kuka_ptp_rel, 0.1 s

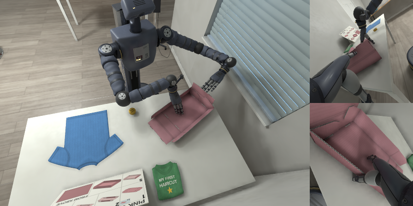R joints 76 13 -80 98 57 -92 71, 482 49 800, -27 -5 -96, 94 19 -28, 93, tips 31 36 126, 15 135 105, 4 154 101, -17 136 106, -37 121 88. L joints 46 57 -27 78 113 -89 -68, 531 335 858, 5 -29 -96, -18 94 -29, 96, tips 16 31 114, 25 -138 103, 4 -146 109, -17 -139 104, -37 -122 87. Torso joints 552. Base. Camera 856 -404 1677, -42 32 -85, 54 84 5

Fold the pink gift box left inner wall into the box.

R: GRIP(77.1)
R: SET_thumb({thumb_x -0.8, thumb_y 3.3, thumb_z -0.7})
R: SET_index({index_x -1.4, index_y 0.2, index_z -0.8})
R: SET_middle({middle_x 0.0, middle_y -1.6, middle_z 1.3})
L: PTP_REL {A1 0.00, A2 -0.40, A3 -0.17, A4 0.51, A5 -0.33, A6 0.48, A7 0.55}
L: SET_middle({middle_x 0.2, middle_y 1.0, middle_z 1.1})
